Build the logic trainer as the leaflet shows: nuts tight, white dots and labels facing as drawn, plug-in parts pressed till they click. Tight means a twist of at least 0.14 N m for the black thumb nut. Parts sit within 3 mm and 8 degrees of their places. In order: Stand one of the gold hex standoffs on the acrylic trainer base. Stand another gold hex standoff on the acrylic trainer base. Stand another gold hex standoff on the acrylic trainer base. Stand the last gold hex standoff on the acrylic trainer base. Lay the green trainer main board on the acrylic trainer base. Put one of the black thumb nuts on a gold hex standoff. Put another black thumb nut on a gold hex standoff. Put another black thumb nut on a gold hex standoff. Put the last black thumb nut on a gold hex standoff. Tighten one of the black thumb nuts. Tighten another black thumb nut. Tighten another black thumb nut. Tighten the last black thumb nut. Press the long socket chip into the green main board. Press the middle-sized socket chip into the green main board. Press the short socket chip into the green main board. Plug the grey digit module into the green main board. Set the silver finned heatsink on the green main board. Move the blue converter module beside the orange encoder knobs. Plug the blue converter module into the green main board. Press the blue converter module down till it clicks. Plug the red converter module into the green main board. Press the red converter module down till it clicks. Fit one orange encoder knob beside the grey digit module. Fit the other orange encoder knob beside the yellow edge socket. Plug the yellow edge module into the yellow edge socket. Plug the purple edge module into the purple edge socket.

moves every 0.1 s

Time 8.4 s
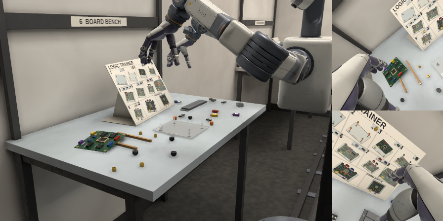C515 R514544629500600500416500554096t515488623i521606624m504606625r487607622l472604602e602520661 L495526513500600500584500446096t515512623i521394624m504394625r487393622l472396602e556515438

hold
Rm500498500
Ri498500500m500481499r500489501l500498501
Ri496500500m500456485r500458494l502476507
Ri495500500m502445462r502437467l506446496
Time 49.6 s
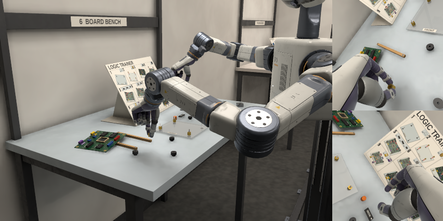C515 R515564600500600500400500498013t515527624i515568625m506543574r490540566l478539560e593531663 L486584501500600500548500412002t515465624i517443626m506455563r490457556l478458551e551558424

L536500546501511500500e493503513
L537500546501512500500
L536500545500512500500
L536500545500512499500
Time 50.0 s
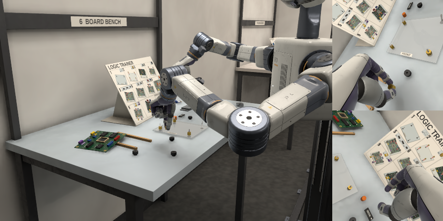C515 R515564600500600500400500498013t515527624i515568625m506543574r490540566l478539560e593531663 L500584520500600500533500406002t515466624i517444626m506455563r490457556l478458551e548560430

L537500546500511499500
L537500545500511500500t503488496
L537500545501511500500
L536500545501511500500
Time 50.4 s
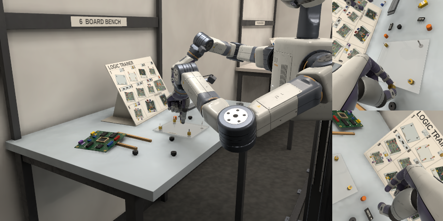C515 R515564600500600500400500498013t515527624i515568625m506543574r490540566l478539560e593531663 L515585539500600500518500402002t517466624i517444626m506455563r490457556l478458551e544562441

L536500545500510500500
L536501545500510500500
L535504544501509500500
L532508540501508500500
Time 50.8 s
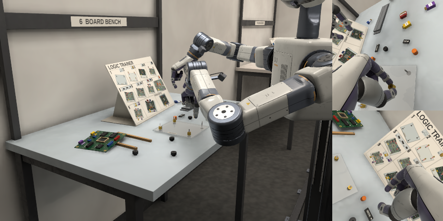C515 R515564600500600500400500498013t515527624i515568625m506543574r490540566l478539560e593531663 L530585557500600500504500400002t517465624i517444626m506455563r490457556l478458551e540563456

L523513528500506499500
L513517516
L505513506500501500500
hold
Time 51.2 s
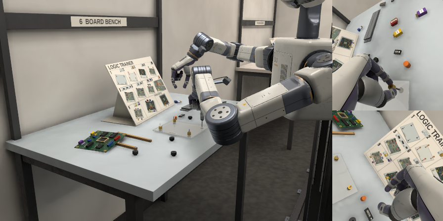C515 R515564600500600500400500498013t515527624i515568625m506543574r490540566l478539560e593531663 L536591566500600500498500400002t517465624i517444626m506455563r490457556l478458551e541566464

hold
L500500500
Lt500489496
L500501500
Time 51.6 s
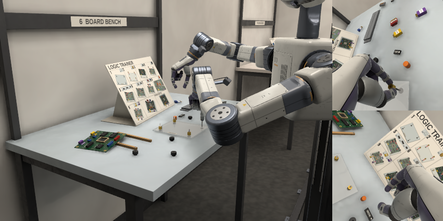C515 R515564600500600500400500498013t515527624i515568625m506543574r490540566l478539560e593531663 L536591566500600500498500400002t517466624i517444626m506455563r490457556l478458551e541566463

L500502500
L500504500
L500505500
L500506500
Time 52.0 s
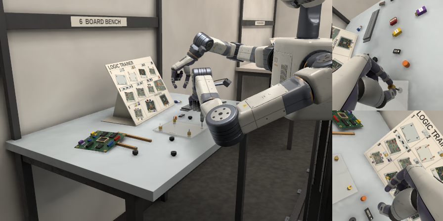C515 R515564600500600500400500498013t515527624i515568625m506543574r490540566l478539560e593531663 L536592566500600500498500400002t516466624i517444626m506455563r490457556l478458551e541567463

L500506500
L500506500
L500506500
L500506500
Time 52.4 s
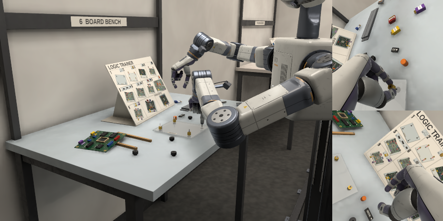C515 R515564600500600500400500498013t515527624i515568625m506543574r490540566l478539560e593531663 L537595566500600500498500400002t516466624i517444626m506455563r490457556l478458551e542568463

L500505500
L500505500
L500505500
L499506500
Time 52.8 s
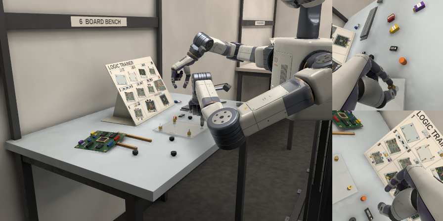C515 R515564600500600500400500498013t515527624i515568625m506543574r490540566l478539560e593531663 L537597566500600500498500400002t516466624i517444626m506455563r490457556l478458551e542570463

L499506500
L500505500
hold
hold
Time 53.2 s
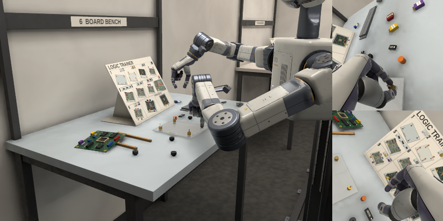C515 R515564600500600500400500498013t515527624i515568625m506543574r490540566l478539560e593531663 L537598566500600500498500400002t516466624i517444626m506455563r490457556l478458551e543570463

L500500500t501491498i500509497
L500499500t500497499i500503499
Lt500501500i500499500
Lt500503500i501497500
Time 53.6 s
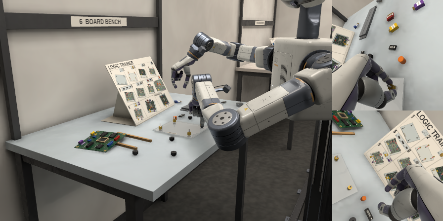C515 R515564600500600500400500498013t515527624i515568625m506543574r490540566l478539560e593531663 L537598566500600500498500400004t516468624i516443626m506455563r490457556l478458551e543570463

Lt500505500i500495500
Lt499509500i499489499m500502503r500502503l500502504
Lt499505500i498492500m500501504r500501503l500501503
Lt500501500i499495500m500500505r500502506l501502505
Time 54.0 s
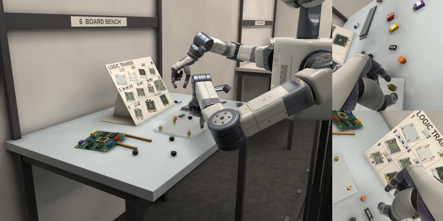C515 R515564600500600500400500498013t515527624i515568625m506543574r490540566l478539560e593531663 L537598566500600500498500400016t515475624i515433626m506456566r490458559l478460554e543570463

Lt500498500m500500504l501500503
Rt500499501i500501501 Lm500502505r500500502l500500503
Rt499491502i499511502 Lm500502504r500500502l500500502
Rt499477502i499521502 Lm500501503r500500502
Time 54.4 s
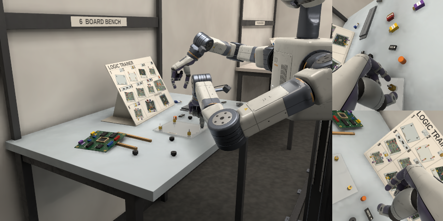C515 R515564600500600500400500498022t515522626i515574627m506544574r490540566l478539560e593531663 L537598566500600500498500400013t515473624i515433626m507458572r490459563l478460558e543570463

Rt500468499i500531498 Lm500500502l501500501
Rt501471497i501524497 Lm500499502r500500502l501500501
Rt501482497i501516497
Ll500501501
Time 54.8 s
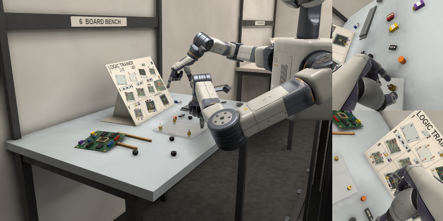C515 R515564600500600500400500498069t515489624i515604624m506544574r490540566l478539560e593531663 L537598566500600500498500400013t515473624i515433626m507457574r490459565l479460559e543570463

hold
hold
R493503492t500511501i500484500 L500489499500499500500
R484505484499501500500t500516500 L499477495500497500500
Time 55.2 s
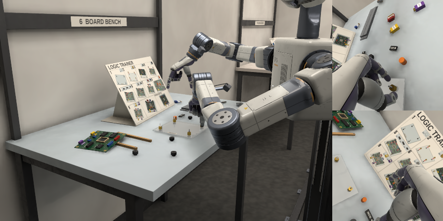C515 R513564598500600500400500498059t515494624i515595625m506544574r490540566l478539560e591531663 L537595566500600500499500400013t515473624i515433626m507457574r490459566l478461559e542570463

R473508473498502500500t500514498i500486495 L496469481500492500500e494484483
R466510466497504500500t500510493i501486483e453504481 L493469464500486500500
R463511461496505500500t500512486 L492474452500482500500
R462511460496506500500t500510485i499497492 L491481447500480500500
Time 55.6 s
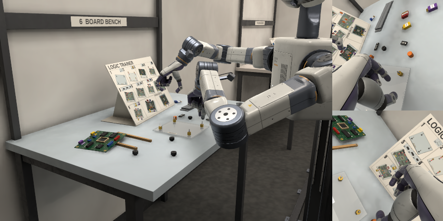C515 R500568584500600495400501504033t516512614i516577609m506544574r490540566l478539560e574533656 L534584551500600500519501402013t515473624i515433626m507457574r490459566l478461559e542564452

R461512460495506500500t500504491i500500497 L491487446500479500500
R461512460495506500500t499500499i500500499 L491489447500479500500
R461512461495507501500t500502501i501496498m500500498r500500499l501500498 L492491449499480499500
R461512461495507501500t500502499i500499500m500500499r499500500l501500500 L492490449499480499500
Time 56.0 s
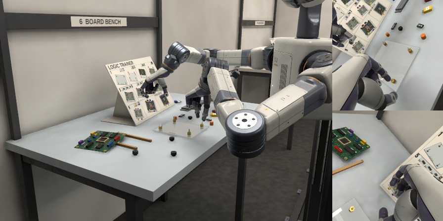C515 R484573568500599488401502513029t516515609i516576607m506544573r490540566l479539559e556537642 L531580529500600501547501412013t515473624i515433626m507457574r490459566l478461559e548562433

R461512461495507501500t500505497i500497499m500500499r500500499l500500499 L492491450499480500500
R462511461495507501500t501500498i500501500m500500501r500500501l500500501 L492491452500480500500
R462512460494507502500t500499499 L492492452500479500500
R462512461494507502500 L492491452499479500500
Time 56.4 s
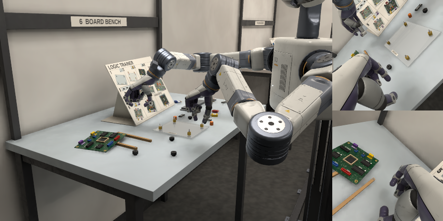C515 R468578551498598480402502522028t516517607i516577607m506544574r490540566l479539560e543540625 L528576509500600501570501429013t515473624i515433626m507457574r490459566l478461559e557560417

R461512461495507502500 L492491452499480500500
R461512461495507502500 L492491452500480500500
R461512460495506502500 L493491451500480499500
R462513461495506502500 L493491451499480499500
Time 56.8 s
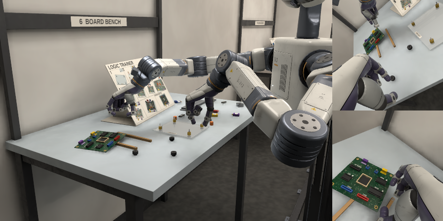C515 R452583534495596474405503530029t516516607i516577607m506544574r490540566l479539560e534543605 L525572489500600501588500452013t515473624i515433626m507457574r490459566l478461559e568555404

R464516464496506502500 L492491450499480500500
R468520468497505502500 L491491449500480500500
R477523478497504502500 L491489446500479500500
R487522488 L491489445500479500500
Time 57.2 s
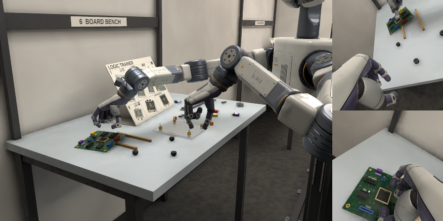C515 R441591522492595470407503536029t516516607i516577607m506544574r490540566l479539560e531545585 L522568467500600501598500479013t515473624i515433626m507457574r490459566l478461559e582549394

R495514497 L492490446499481500500
R498505500 L492490449499483500500
L493492457499487500500
R500500500500500501500 L495494468500492500500
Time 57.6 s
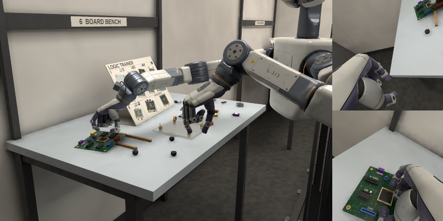C515 R441594522491595470407503537029t516516607i516577607m506544574r490540566l479539560e532546582 L519565448500600500600500501013t515473624i515433626m507457574r490459566l478461559e594542388

L497497482
hold
R500500501
hold
hold
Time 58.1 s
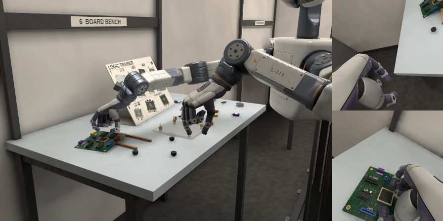C515 R441594522490595470407502537029t516516607i516577607m506544574r490540566l479539560e532547583 L518564445500600500600500502013t515473624i515433626m507457574r490459566l478461559e598540387

R499501500
R498503501
R497504501
R497505501
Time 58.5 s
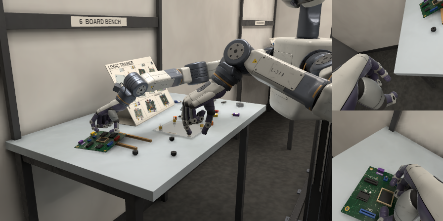C515 R440595522490595470407502537029t516516607i516577607m506544574r490540566l479539560e532547582 L518564445500600500600500502013t515473624i515433626m507457574r490459566l478461559e597540387

R497505501
R497505501
R497504501
R497505501499500500500
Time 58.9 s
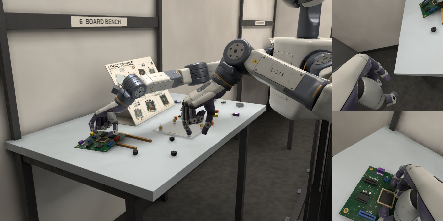C515 R439597523490595470407502537029t516516607i516577607m506544574r490540566l479539560e532547581 L518564445500600500600500502013t515473624i515433626m507457574r490459566l478461559e597540387

R498505501
R498505501
R498505501
R499506501
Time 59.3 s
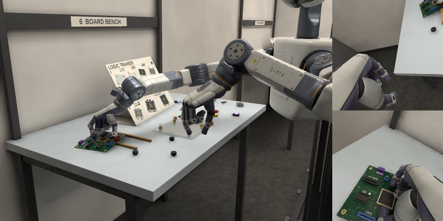C515 R438599523490595469407503537029t516516607i516577607m506544574r490540566l479539560e532548580 L518564445500600500600500502013t515473624i515433626m507457574r490459566l478461559e597540387

R500506500
R500505500
R499505500
R500505500
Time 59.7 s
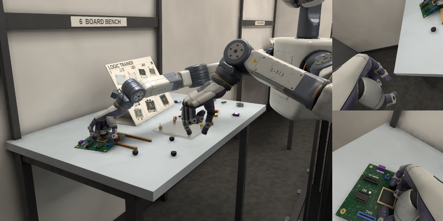C515 R438601523490595469407503537029t516516607i516577607m506544574r490540566l479539560e532549579 L518564445500600500600500502013t515473624i515433626m507457574r490459566l478461559e597540387

R500506500
R500506500
R500505500
hold
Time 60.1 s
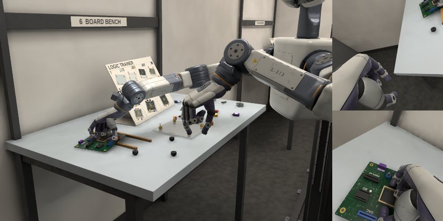C515 R438603523490595469407502537029t516516607i516577607m506544574r490540566l479539560e532550579 L519564445500600500600500502013t515473624i515433626m507457574r490459566l478461559e597540387

R500500500
hold
hold
hold
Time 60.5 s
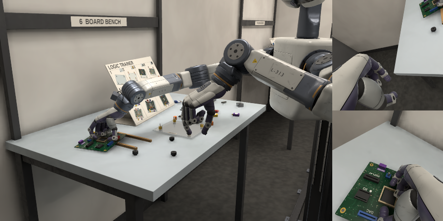C515 R438602523491595469407503537029t516516607i516577607m506544574r490540566l479539560e532550579 L518564445500600500600500502013t515473624i515433626m507457574r490459566l478461559e597541387

hold
hold
Rt500505499i500495500
hold
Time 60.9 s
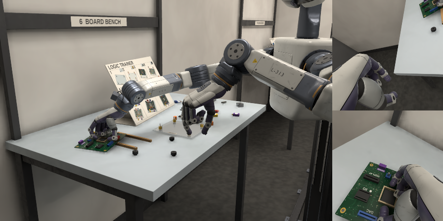C515 R438602523490595469407503537026t516518606i516574607m506544574r490540566l479539560e532550579 L518564445500600500600500502013t515473624i515433626m507457574r490459566l478461559e597540387

Ri500495500
Rt500503500i500495500
Rt501503500i501495500
Ri500501500
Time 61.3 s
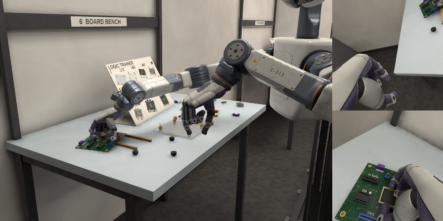C515 R438602523490595469407502537019t517522606i517570608m506544574r490540566l479539560e532550579 L518564445500600500600500502013t515473624i515433626m507457574r490459566l478461559e597540387

R500501500t500499500i500499500
Rt500502500i501495499m500500499r500500499l500500499
R500502500m500500497r500500497l500500498
Rt500503499l500500497
R500502500t500504499i501495499m500500497r500500497
Rt500504499i501494498m500500497r500500497l501501498
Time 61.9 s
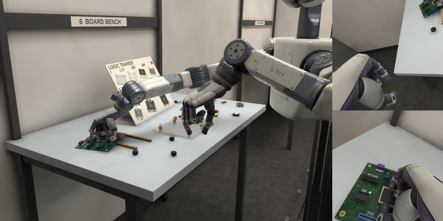C515 R438603523490595469407502537018t517523606i518569608m506544571r490540563l478539557e532550579 L519564445500600500600500502013t515473624i515433626m507457574r490459566l478461559e597540387

Rt500505499i501493498m500500497l501501498
Rt500505498i501492497m500500497r500501498l500501498
hold
Rt500507498i501491497m500500498r500501498l500501498
hold
R500500500t500508497i501490496m500501498r500501498l500501498
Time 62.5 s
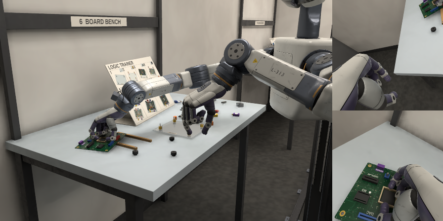C515 R438603523490595469407502536018t517523607i518569608m506544566r490541559l478541554e532550579 L519564445500600500600500502013t515473624i515433626m507457574r490459566l478461559e597540387

R500494500
R500484500t500509496i501488495m500501498r500501498l500500498
R504468501500503500500t500506498i501492497m500500498r500501498
R512455503500508500500t500503498i501494498
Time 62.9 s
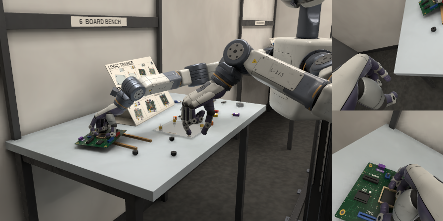C515 R438597523490595469407503538019t517523607i517569608m506545564r490542557l478541552e532547581 L518564445500600500600500502013t515473624i515433626m507457574r490459566l478461559e597541387

R521455505500513500500t500504498r499501499
R530465508500517500500t499505498i501492497
R533478509500519500500t499506498i501491497
R532487508500520500500t500507497i502490496
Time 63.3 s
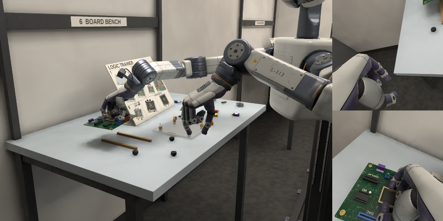C515 R448582526483594472418502557018t517523607i517569608m506545563r490543556l478541551e531541590 L518564445500600500600500502013t515473624i515433626m507457574r490459566l478461559e597540387

R529491507500521500500t500508497i502489496
R526494506500521500500t500509496i502488495
R524496505500521500500r500500499e499492497
R523498505500521500500e498486495
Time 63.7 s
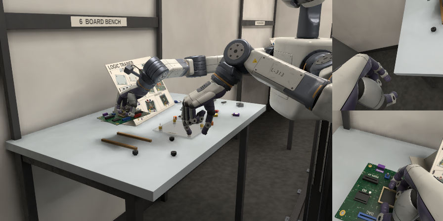C515 R459579529475594477437502578018t517523607i517569609m506545563r490543556l478541551e531540591 L518564445500600500600500502013t515473624i515433626m507457574r490459566l478461559e597541387

R521498504500521500500e497480491
R520499504500521499500e498483490
R518499504500520499500e498483489
R518500504501520499500e498484487
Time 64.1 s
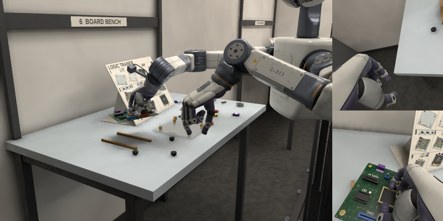C515 R467579531469594485463502593018t517523607i517569608m506545563r490543556l478541551e530533588 L518564445500600500600500502013t515473624i515433626m507457574r490459566l478461559e597540387

R517499503501521500500e499483485 Le500499500
R516499503500521500500e500481486
R515500503500520500500e500482485
R514500504500520500500e500484484
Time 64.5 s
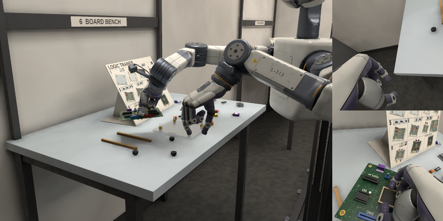C515 R473579533466594495491502600018t517523607i517569608m506545563r490543556l478541551e530526582 L518564445500600500600500502013t515473624i515433626m507457574r490459566l478461559e597540387

R514499503501520500500e501484483
R514499504501520500500e501485483
R514499503500521500500e502485484
R513500503500521500500e503486485
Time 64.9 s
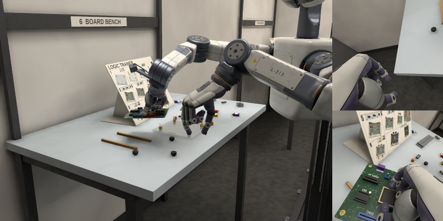C515 R479579535465594506520501598018t517523607i517569608m506545563r490543556l478541551e531520576 L518564445500600500600500502013t515473624i515433626m507457574r490459566l478461559e597540387

R512500503500520500500e502492487
R512499503500520500500e501500492
R511499504500520499500e500503492
R511500504500520499500e501499492
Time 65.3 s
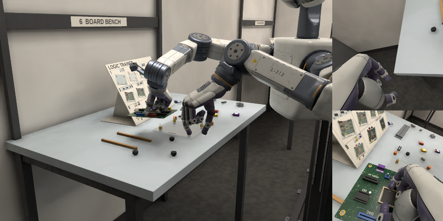C515 R484579537468594516547501588018t517523607i517569608m506545563r490543556l478541551e531518572 L518564445500600500600500502013t515473624i515433626m507457574r490459566l478461559e597540387

R511500504501520500500e502495491
R511500503501520500500e502494490
R510499503500520500500e502493492
R510499504500521500500e502494495
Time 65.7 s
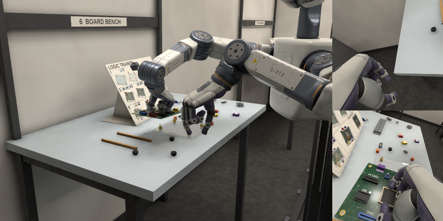C515 R489579539474593525570501571018t517523607i517569608m506545563r490543556l478541551e532516568 L518564445500600500600500502013t515473624i515433626m507457574r490459566l478461559e597540387

R510499505500520500500e500496496
R510500504501520500500e501498498
R509500504500520500500e500498499
R509500504500521500500e500498502
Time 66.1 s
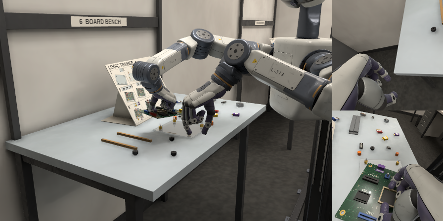C515 R493579541482593532587501549018t517523607i517569608m506545563r490543556l478541551e533515567 L518564445500600500600500502013t515473624i515433626m507457574r490459566l478461559e597540387

R509499505500521500500e499499505
R509500505501520500500e499501508
R508500506501520500500
R508500506500520500500
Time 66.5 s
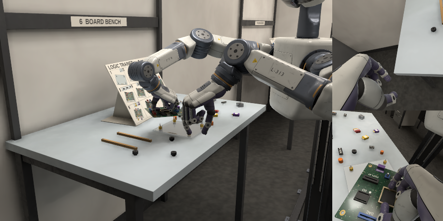C515 R497579543491593537598501521018t517523607i517569608m506545563r490543556l478541551e532515570 L518564445500600500600500502013t515473624i515433626m507457574r490459566l478461559e598540387

R508500506500521500500
R508499506500520499500
R508499505500520499500
R508500506500521500500
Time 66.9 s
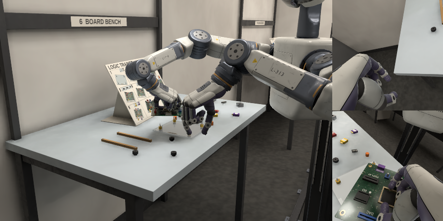C515 R501579545503593538600500493018t517523607i517569608m506545563r490543556l478541551e531516577 L518564445500600500600500502013t515473624i515433626m507457574r490459566l478461559e598540387

R507500507500521500500
R507500507500520500500
R507499507500520500500
R507499507500520500500
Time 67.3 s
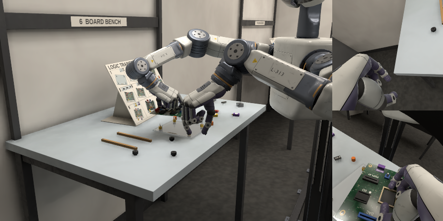C515 R504579548513592536593501465018t517523607i517569608m506545563r490543556l478541551e532515586 L518564445500600500600500502013t515473624i515433626m507457574r490459566l478461559e598540387

R506499508500521499500
R506500508500520499500
R506500508500520500500
R506500508500520500500
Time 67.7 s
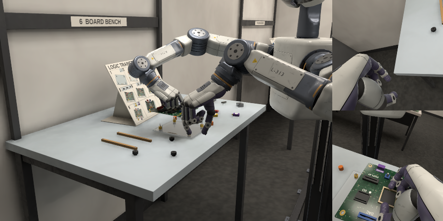C515 R507579551523592531579500439018t517523607i517569608m506545563r490543556l478541551e533514597 L518564445500600500600500502013t515473624i515433626m507457574r490459566l478461559e598540387

R506500508500520500500
R507501509500521499500
R507501509500521500500
R506502509500521500500
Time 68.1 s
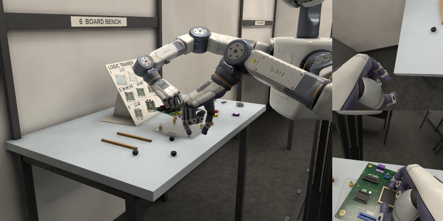C515 R510579554532592523559501419018t517523607i517569608m506545563r490543556l478541551e537513609 L518564445500600500600500502013t515473624i515433626m507457574r490459566l478461559e598540387

R506502509500520500500e513494527
R506502508500520499500e514494526
R506503508500520500500e515496527
R506504508500520500500e516497527
